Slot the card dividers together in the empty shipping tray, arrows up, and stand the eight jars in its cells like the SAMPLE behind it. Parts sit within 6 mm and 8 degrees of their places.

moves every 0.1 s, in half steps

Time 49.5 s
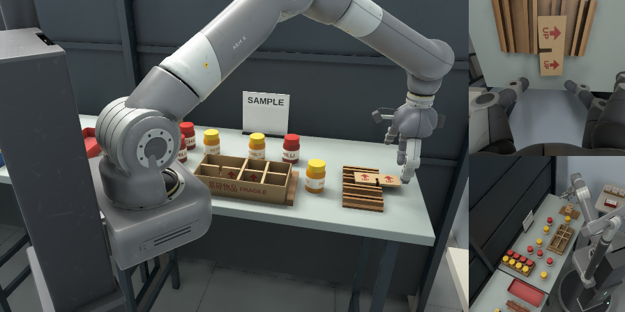C528 R610628472500600500524500597069t500453674i530624657m500545676r470625657e523519451

Rt500472506i500480515m500522505r500481514
Rt500463503i500473517m500537503r500472518
Rt500464498i500476514m500534499
Ri500483508m500523497r500483508
Rt500490498i500491504
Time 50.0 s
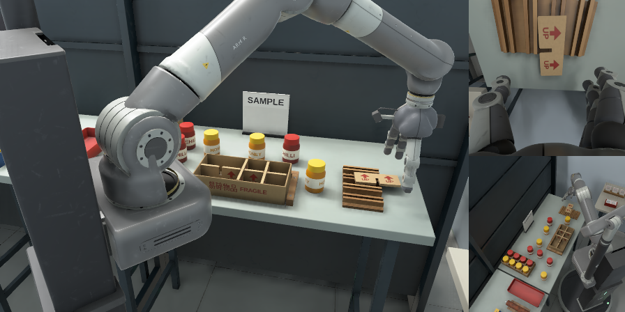C528 R610628472500600500524500597152t500412677i530595676m500587679r470596676e523519452

Rt500495499m500504499
hold
Rt500506500i500491501m500493500r500491501
Rt500512500i500487500m500488500r500487500
R500500500498500499500i500488500m500489500r500488500
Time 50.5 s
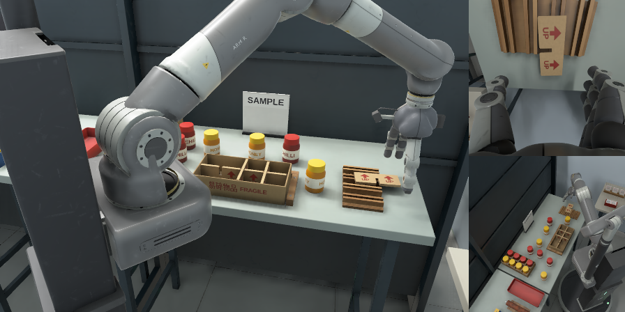C528 R610628472500600500524500597146t500414677i530583679m500583679r470583679e523519451

R501502503496500500500t500509499i500490499m500490499r500490499
R500504504495500502500t500507499i500489500m500489500r500489500
R501504503495500502500t500506500i500489500m500489500r500489500
R501504503495500502500t500506499i500488500m500489500r500488500
R500504504493500501500t500507500i500489500m500489500r500488500
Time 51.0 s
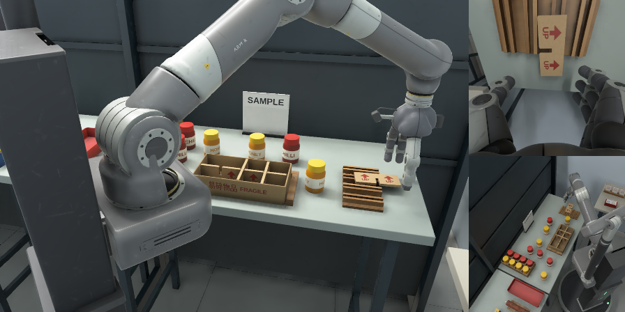C528 R610629472499600496524505597118t500425676i530566678m500567678r470566678e523521454

R500504504493500501500t500508500i500488500m500489500r500488500
R500506504492500503500t500509500i500488500m500489500r500488500
R500506504490500502500t500510500i500488500m500488500r500488500
R500506504490500502500t500510500i500488500m500488500r500488500
R502504505492500503500t500511500i500495500m500489500r500495500
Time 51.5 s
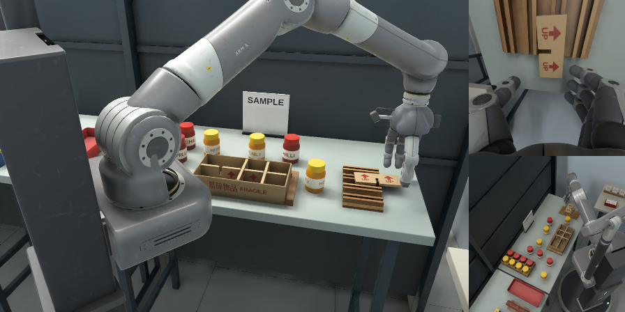C528 R610631473497599487524513596090t500437676i530548678m500550678r470548678e524526457

R500504504493500501500t500511500i500495500m500495500r500495500
R501506503493500501500t500511500i500497500m500496500r500497500
R500504504493500501500t500510500
R500504504495500502500t500500499i500499500m500499500r500499500
R501504503495500502500t500503499i500496499m500497499r500496499
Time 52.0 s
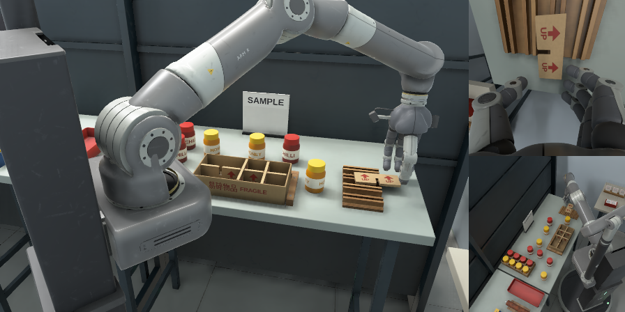C528 R610632475495598481523520595070t500450676i530544678m500543678r470544678e525531460

R501502503t500505500i500499500m500499500r500499500
R499502502497500501500t500505500
R500502500t500505500m500501500
Ri500498500m500498500r500498500
Ri500500499m500501500r500500499
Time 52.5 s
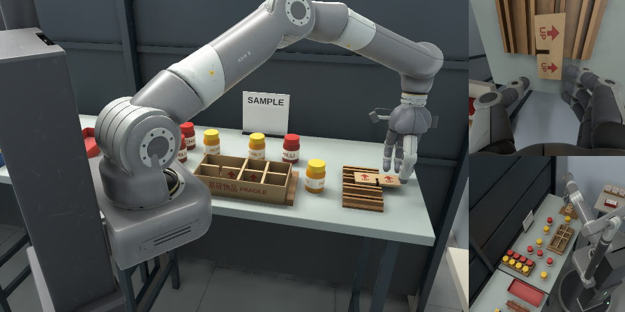C528 R611632475495598478523522595065t500454676i530543678m500542678r470543678e525533461

Ri500501500r500501500
Ri500501500m500501500r500501500
R500504500497500501500
R499516502495500502500
R500524504493500501500
R499526502493500501500
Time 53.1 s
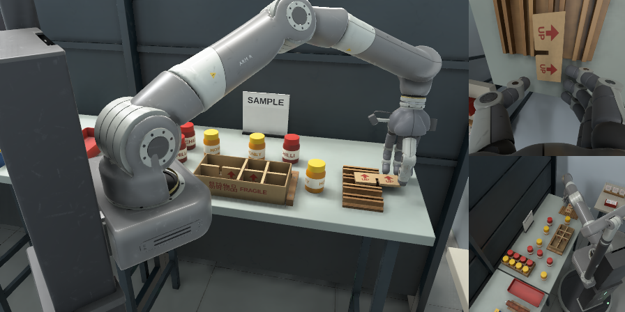C528 R611635475494597475523526594064t500455676i530543678m500543678r470543678e526537462

R499522497
R499516493
R498508490500500500500e497502505
R498502490
R497500492
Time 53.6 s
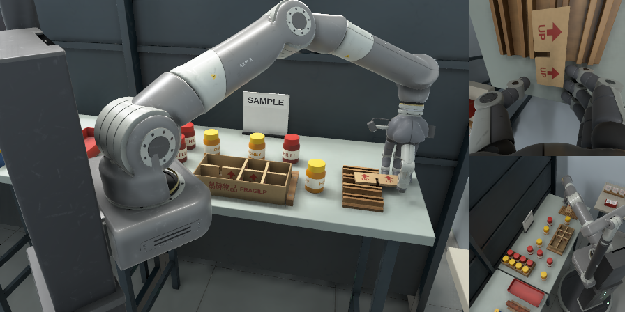C528 R610639473493596473523527593064t500455676i530543678m500543678r470543678e526539463

R498496495
R499494497
R499492497
R499492497
R500492496
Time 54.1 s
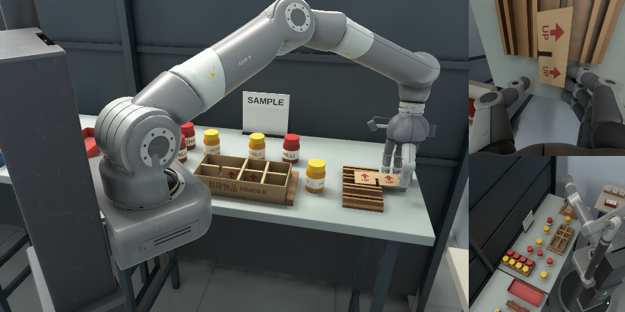C528 R610638472494596473523527593064t500455676i530543678m500543678r470543678e526537463

R498494495
R497496492503500499500
R497498492504500500500
R498496490504500500500
R497498487503500499500
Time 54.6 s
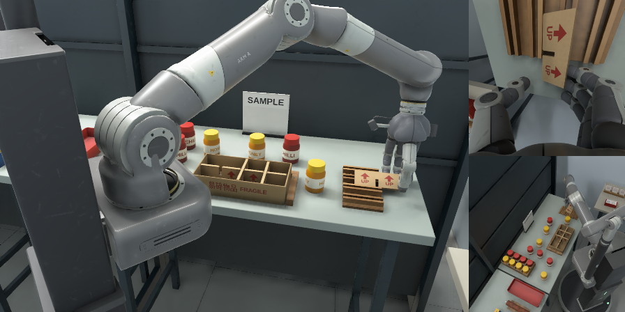C528 R609637470494597476523525594064t500455676i530543678m500543678r470543678e525534462

R497496487505500498500
R497494487505500498500
R496494485503500499500
R496494487504500500500
R497492487505500498500
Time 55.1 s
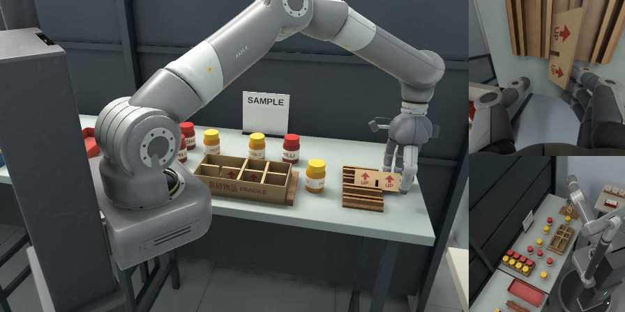C528 R608635467495598480523521595064t500455676i530543678m500543678r470543678e524528459

R499490488
R496490489504500500500
R498492490504500500500
R496492489504500500500
R496494489505500498500
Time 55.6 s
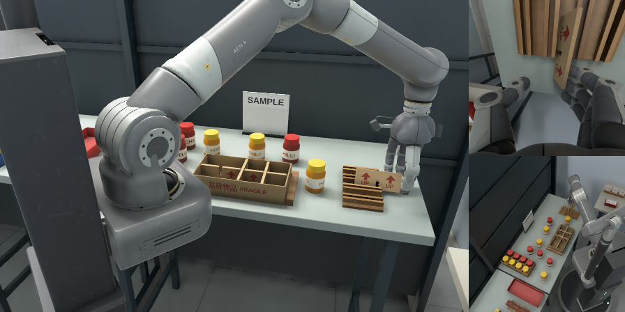C528 R608633464496599484524516596064t500455676i530543678m500543678r470543678e523524456

R496496489
R497496487503500499500
R497498487504500500500
R498498490504500500500
hold
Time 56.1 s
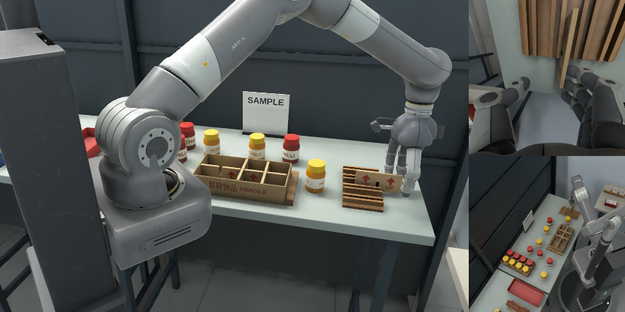C528 R607632461497599488524512596064t500455676i530543678m500543678r470543678e522520454

R499498497
hold
hold
hold
hold
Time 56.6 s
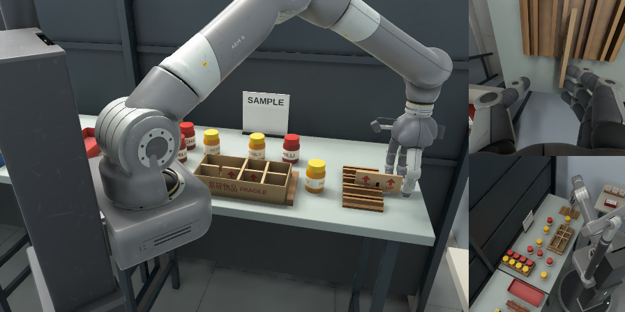C528 R607632461497599488524512596064t500455676i530543678m500543678r470543678e522520453

R500500504501500498500
R499498511503500499500
R491494518507502499500
R483494521513502497500
R474492521518500495500
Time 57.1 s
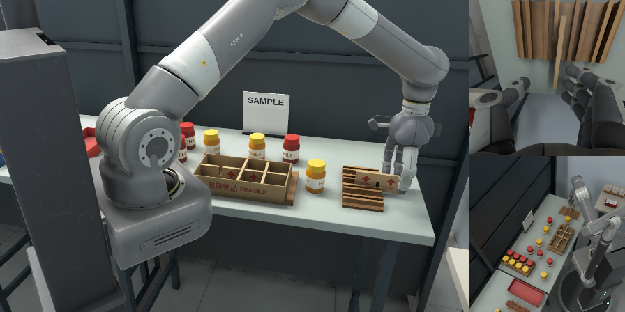C528 R605631464498600493525507597064t500455676i530543678m500543678r470543678e520517452

R472488520521500495500
R474488516518502495500
R478492513515502496500
R486496506510500498500
R492498503504500500500
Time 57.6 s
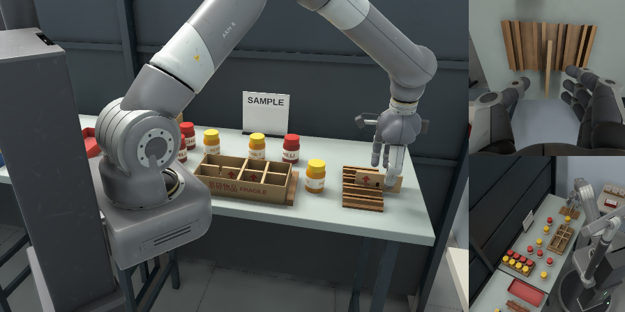C528 R599629468502600508525491596064t500455676i530543678m500543678r470543678e515508447

hold
hold
hold
hold
R499504502t500505500i500495500m500495500r500495500
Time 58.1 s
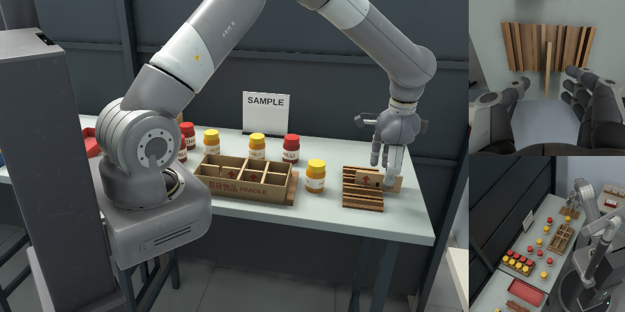C528 R599629469502600509525491596064t500455676i530543678m500543678r470543678e515507447

R500510504503500499500
R500512504t500505500i500495500m500495500r500495500
R502510501500500500500t500505500i500495500m500495500r500495500
R499508502t500505500i500495500m500495500r500495500
R499504502t500505500i500495500m500495500r500495500
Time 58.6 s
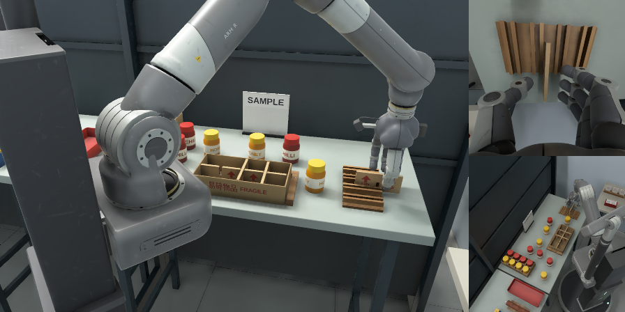C528 R599632470502600509525490596050t500462676i530535678m500535678r470535678e516508447

Rt500505500i500495500m500495500r500495500
R500500500t500505500i500495500m500495500r500495500
Rt500505500i500495500m500495500r500495500
Rt500505500i500495500m500495500r500495500
Rt500505500i500495500m500495500r500495500
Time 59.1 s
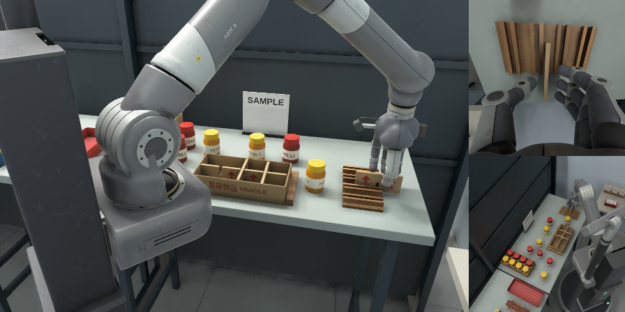C528 R599632470502600510525490596036t500468676i530528678m500528678r470528678e516509447

Rt500505500i500495500m500495500r500495500
Rt500505500i500495500m500495500r500495500
Rt500505500i500495500m500495500r500495500
Rt500505500i500495500m500495500r500495500
Rt500505500i500495500m500495500r500495500
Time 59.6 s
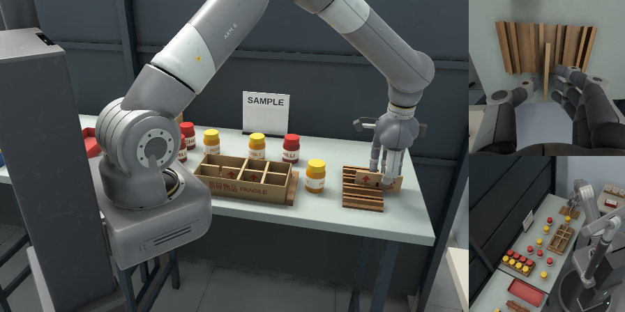C528 R599632470502600510525490596022t500475676i530521678m500521678r470521678e516508447

Rt500505500i500495500m500495500r500495500
Rt500505500i500495500m500495500r500495500
Rt500505500i500495500m500495500r500495500
Rt500505500i500495500m500495500r500495500
Rt500505500i500495500m500495500r500495500
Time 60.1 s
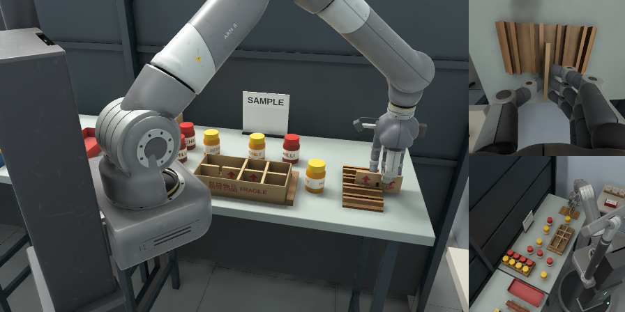C528 R599632470502600510525490596009t500481676i530514678m500514678r470514678e516508447

R500496500t500505500i500495500m500495500r500495500
R500482500t500505500i500495500m500495500r500495500
R498464499t500501500i500499500m500499500r500499500e484486501
R491440500t500505498i500498499m500498499r500498499
R484430501t500509496i500496498m500496498r500496498
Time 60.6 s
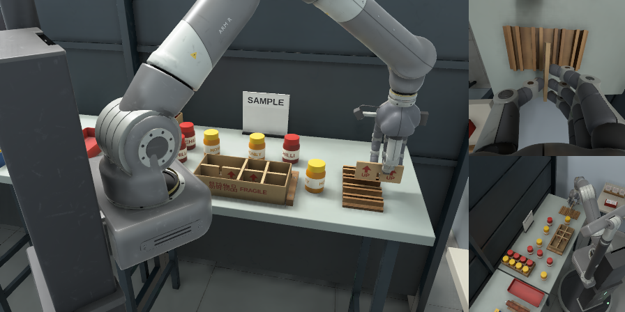C528 R597622470503599510525490596004t500484676i530511678m500511679r470511678e512505446

R488452501t500512494i500494497m500494497r500494497
hold
R502502501t500512495i500494497m500493497
Ri500494498r500494498
R494494499
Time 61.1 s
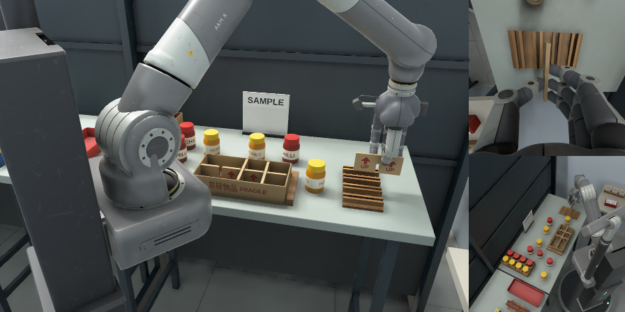C528 R596618470502600510525490596002t500485676i530510678m500510678r470510678e510502445

R463476502500502500500
R429460507500508500500
R406460509498526499500
R400472508499542497500
R399484510499550497500
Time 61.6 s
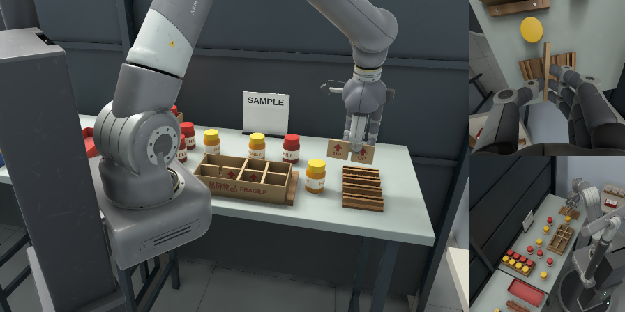C528 R575610472507599509547489588002t500485676i530510678m500510678r470510678e492490442

R397490509498552499500
R397496509497550501500
R397498509496550500500e427474481
R399498510496550498500e430478479
R401500511498550499500
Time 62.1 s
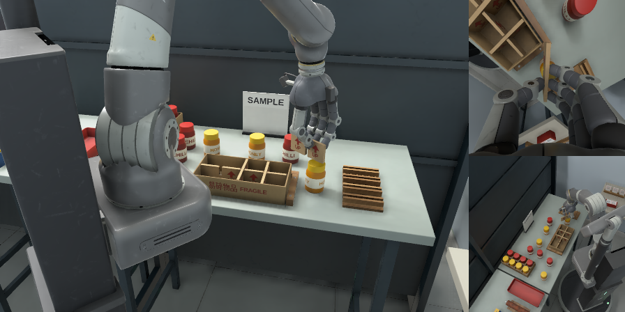C528 R546608475511599503582489556002t500485676i530510678m500510678r470510678e471481435

R403500510497548501500
R404500508496548500500
R403500510496550500500
R403502510497550501500
R402504509497550501500
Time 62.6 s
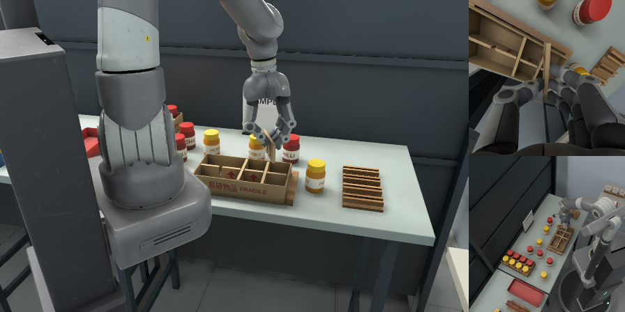C528 R519609477511599495599489513002t500485676i530510678m500510678r470510678e461478425

R400504508497550501500
R399508510497548501500
R399514510497542501500
R413518508497526501500
R432520506499510502500
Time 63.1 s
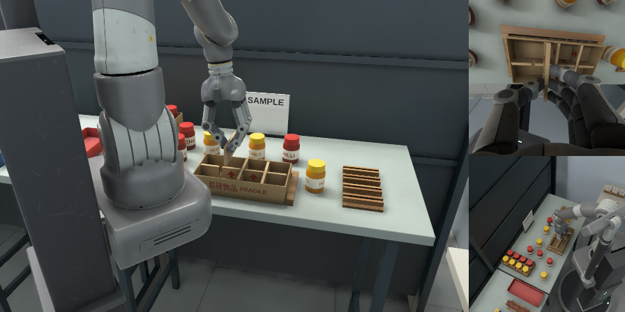C528 R493612479509599489597488479002t500485676i530510678m500510678r470510678e457477421

R456522503
R478520500
R491514500
R497508501
R500504500
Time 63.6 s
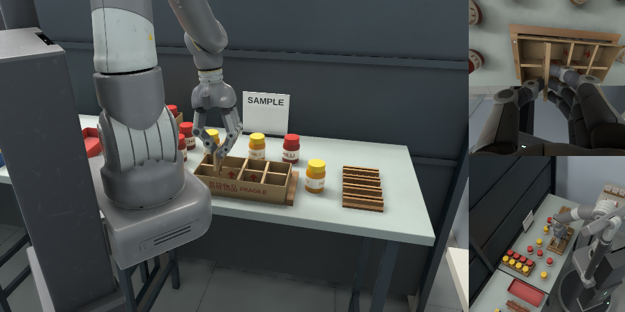C528 R488617480509599489597489479002t500485676i530510678m500510678r470510678e455477424

hold
hold
R501502498500502500500
R499506497501502498500
R498508499
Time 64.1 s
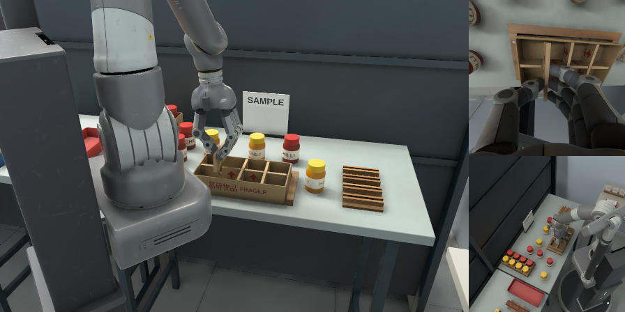C528 R488618480509599490597489478002t500485676i530510678m500510678r470510678e455478424

R500510500
R502508501
R501508503
R501508498505500498500
R498510495513500497500
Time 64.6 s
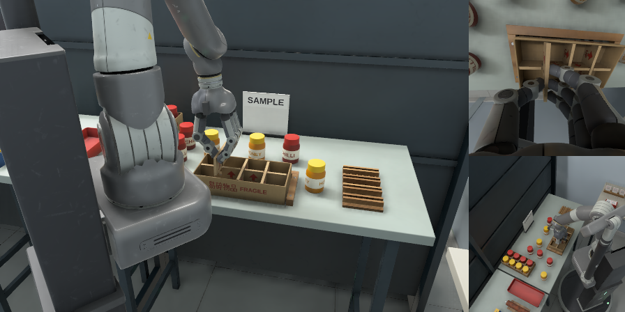C528 R489620480510599492597488477002t500485676i530510678m500510678r470510678e454478426

R497512492513500497500
R499518493510500498500
R499526497
R501532498
R501534498
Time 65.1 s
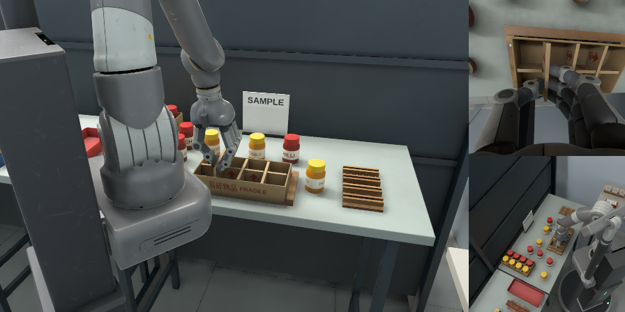C528 R488627479511599498597489477002t500485676i530510678m500510678r470511678e454478427

R500532500e480512541
R500528500
R500524500
R500516500
R500512500
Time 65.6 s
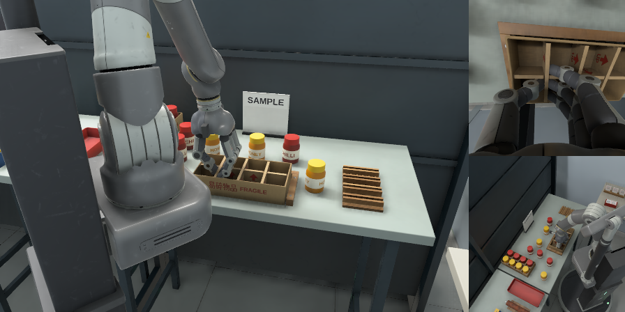C528 R488633479511599498597489477002t500485676i530510678m500510678r470511678e451481435

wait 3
Rt500506498i500497499m500497499r500497499
R500500500t500501500i500499500m500499500r500500501
Rt500498500i500501500m500502500r500502500
Rt500497500i500503500m500503500r500503500
Rt500496499i500504499m500504499r500504499
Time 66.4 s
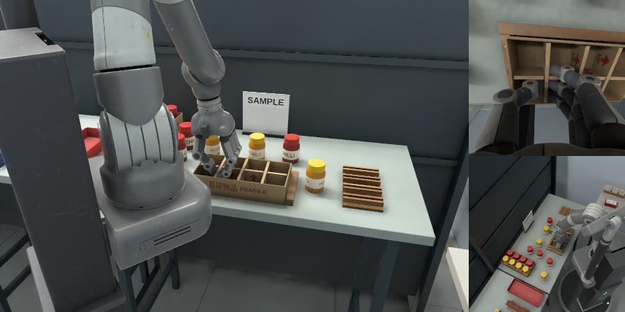C528 R488633479511599498597489477006t500483676i530512678m500512678r470512678e451481436

R500498500t500492500i500510500m500509500r500509500
R500486500i500510500m500509500r500509500
R500472500
R500464500m500504500
R501464498i500501500
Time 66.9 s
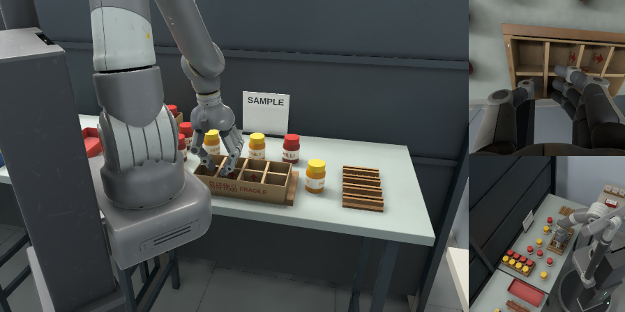C528 R488628479511599498597489477023t500475676i530522678m500522678r470522678e452479430

R500474500
R500482500
R500490500
R500494500
hold
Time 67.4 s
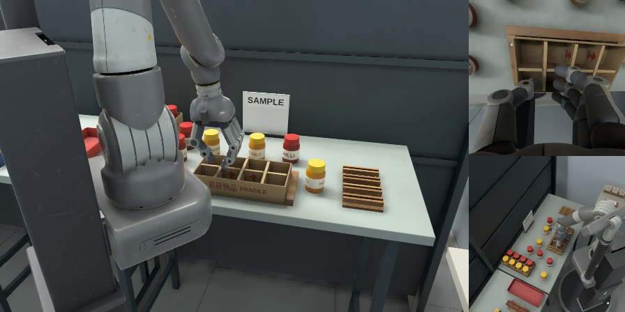C528 R488623479511599498597489477024t500475676i530523678m500523678r470522678e455477424

hold
hold
R496484507t500492500i500508500m500508500r500509500
R490470520t500483500i500517500m500517500r500517500
R477468547500504500500t500480500i500520500m500520500r500520500
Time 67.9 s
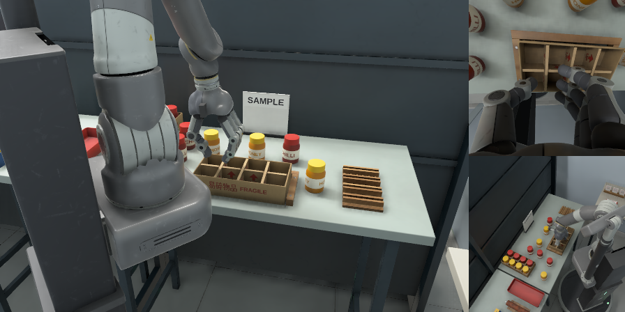C528 R487619482511599498596489476043t500466676i530533678m500533678r470533678e456477421

R464472572499510502500
R456480588501518503500m500507500
R456488592502524505500
R456494592502526505500
R456498592502526505500e453530568
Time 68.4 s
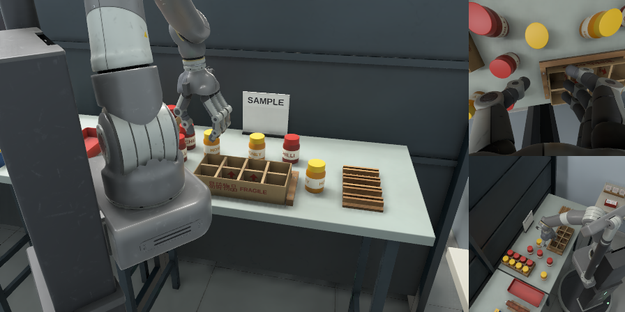C528 R475615506508600496590492457065t500455676i530543678m500543678r470543678e446481435

R456500592503526504500
R456502592503526504500
R456504592504526504500
R458506589504524504500
R464508576503514504500
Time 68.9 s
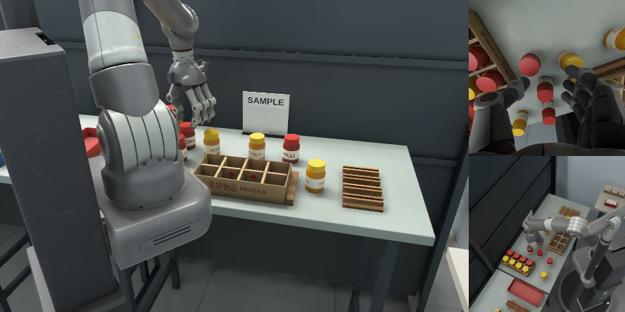C528 R462616532504600497578495437065t500455676i530543678m500543678r470543678e435492453

R472510560503506504500
R483510538
R490510520
R496508509
R500506504
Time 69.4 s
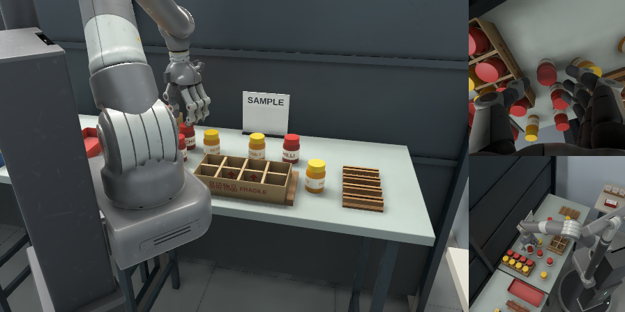C528 R459618540502600497577497436065t500455676i530543678m500543678r470543678e433498461

R502502501501500498500
hold
R501500498
hold
hold
hold
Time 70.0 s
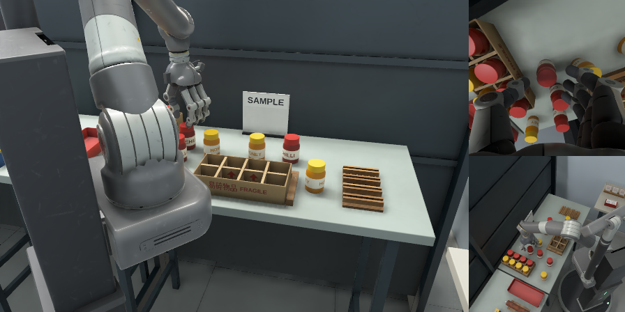C528 R459619540503600498577496436065t500455676i530543678m500543678r470543678e432498461

R501512498t500508500i500491500m500492500r500491500
R501524498t500512500i500488500m500488500r500488500
R500530500t500512500i500488500m500488500r500488500
R500528500t500512500i500488500m500488500r500487500
R500522500t500512500i500489500m500489500r500489500
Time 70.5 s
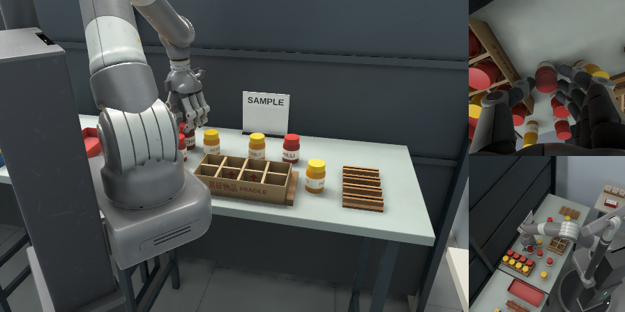C528 R459625539503600497577496436041t500466676i530529678m500531679r470528678e432500463

R500514500t500503499i500500499m500499499r500500499
R500510500t500507497i500500499m500496498r500501499
R501508498t500511495i500499498m500492497r500499498
hold
Rt500512497i500495499m500488498r500494499
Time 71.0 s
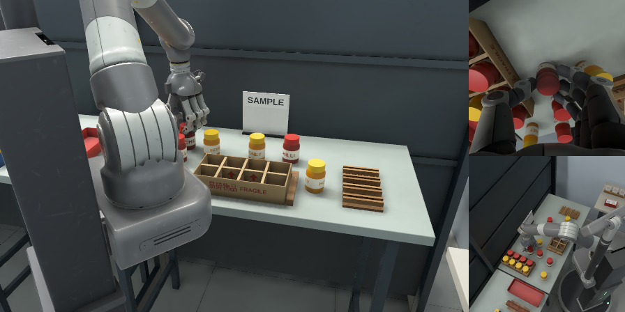C528 R459627540503600498577496436040t500470674i530525676m500533678r470525677e432501464

Rm500487497
R500498500m500486497
R501484498i500498500m500485497
R502464496i500498500r500499500
R505434489
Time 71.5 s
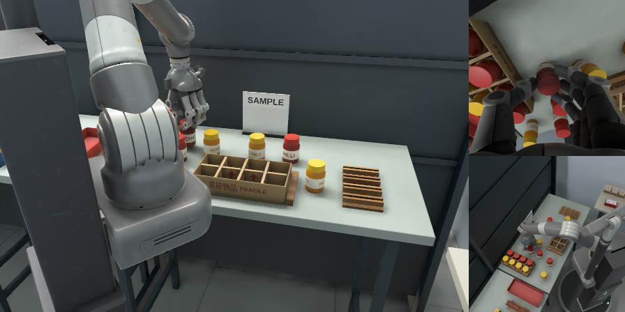C528 R459621539503600498577496436039t500471675i530521676m500534679r470521676e432499462

R511414479t500511497m500483496r500499500
R522414460500506500500
R532428440498512499500
R542450425496518498500
R545470415496522498500
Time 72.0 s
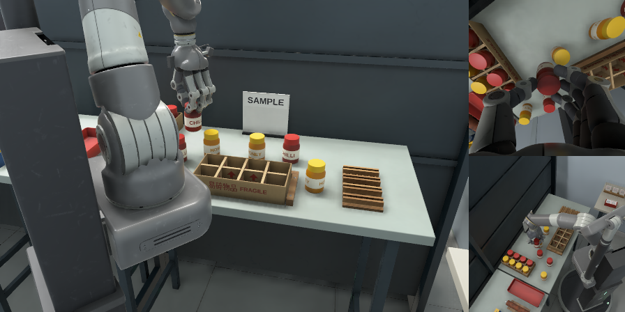C528 R467603524504600497570496428039t500471675i530521676m500534679r470520676e438487445

R546486411496524498500e522470442
R549496410495526497500e525474445
R547506410495526497500e532478449
R546514411496524498500e541480449
R538520427496516498500e539486461
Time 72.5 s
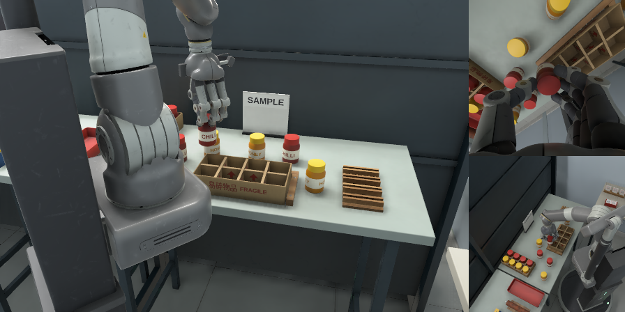C528 R480604500503600494552493415039t500471675i530521676m500534679r470520676e448479429

R529524447
R517524470
R507520486
R503514495
R501508498500500500500
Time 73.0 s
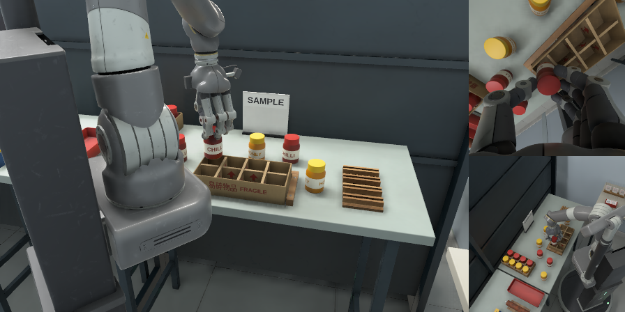C528 R483610494504600493550492414039t500471675i530521676m500534679r470520676e450479427

hold
hold
hold
R500504500
R500510500
R500514500
